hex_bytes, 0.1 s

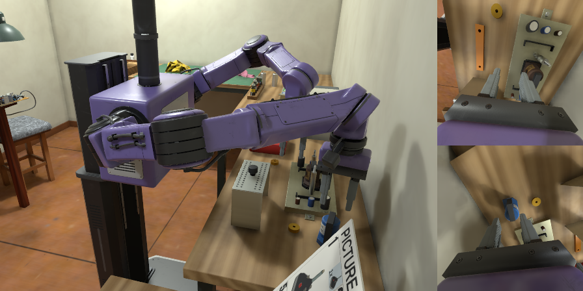R 261 396 607, 0 100 0, -89 0 46, 42. L 216 402 864, 0 100 0, 97 1 -26, 43. Base. Camera 1329, 1 41 91, 100 -1 0

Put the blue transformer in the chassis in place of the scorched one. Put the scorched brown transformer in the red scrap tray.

8008008008008008008DE7DC8BB7A48008008008BE800800800
